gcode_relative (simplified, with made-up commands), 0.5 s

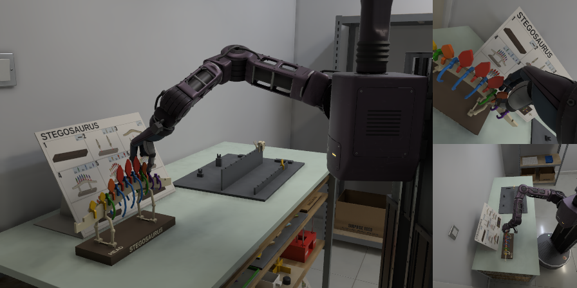R 578 -132 172, 0 -5 -100, 92 -40 1, 16, tips 13 25 105, 20 53 105, 5 53 106, -8 34 53, -18 33 49. Base. Camera 342 908 474, 4 -97 -22, -100 -4 0

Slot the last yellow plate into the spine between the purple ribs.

G91 G1 X-2.5 Y-6.8 Z25.9
M100 (ring) 0.0 0.0 1.0
